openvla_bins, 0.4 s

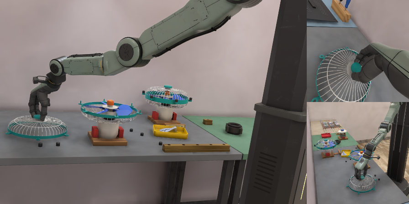R -488 55 1404, -12 97 20, -70 -23 68, 37, tips 19 27 149, 31 82 150, 8 83 150, -13 48 76. Base. Camera 466, 12 -97 -20

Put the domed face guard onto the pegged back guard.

141 76 118 128 130 128 48 128 129 128 128 127 128 128 127 128 128 129 125 128 128 128
